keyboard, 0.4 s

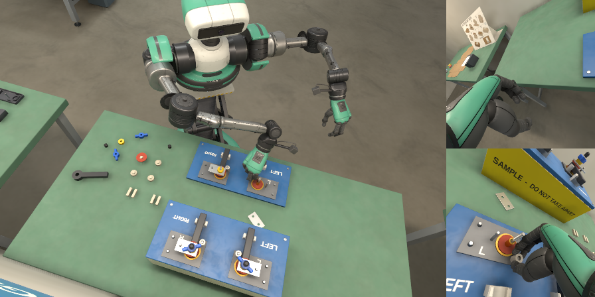R 206 947 462, 2 100 3, -51 4 -86, 9, tips 16 31 124, 24 54 126, 6 56 125, -10 43 56, -22 42 51. L 511 839 637, -1 100 -1, -41 1 91, 36, tips 15 -21 125, 24 -72 125, 6 -72 125, -10 -40 66, -21 -39 59. Base. Camera 990, 7 85 52, 100 -8 0

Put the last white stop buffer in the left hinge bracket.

R> f4 x9 L> x1
